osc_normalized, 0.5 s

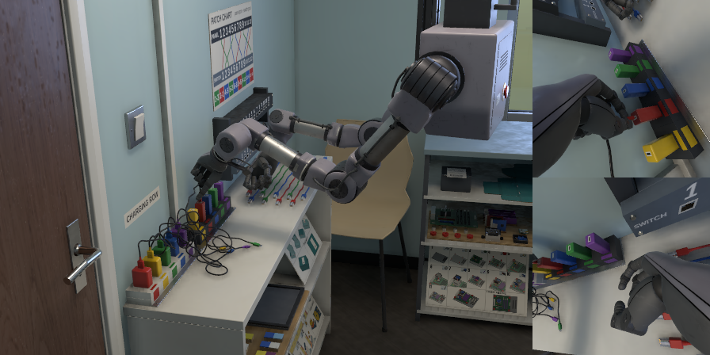R 602 3 75, -42 79 -46, 75 1 -66, 9, tips 16 29 108, 22 63 109, 5 43 74, -11 40 66, -27 38 59. L 676 226 119, 45 42 -78, -51 85 16, 0, tips 20 -40 125, 21 -52 120, 5 -34 77, -11 -33 67, -26 -33 61. Base. Camera -301 1665 785, 44 -83 -34, -89 -46 -3

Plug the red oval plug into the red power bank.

[0.000, 0.000, 0.000, 0.000, 0.000, 0.000, 0.79, 0.000, 0.000, 0.000, 0.000, 0.000, 0.000, 0.000, 0.000, 0.000, 0.000, 0.000, 0.000, 0.000, 0.000, 0.000, 0.000, 0.000, -0.007, -0.014, 0.002, 0.000, 1.00, -0.011, 0.187, 0.110, 0.000, 0.000, 0.000, 0.000, 0.000, 0.000, 0.000, 0.000, 0.000, 0.000, 0.000, 0.000, 0.000, 0.000, 0.000]
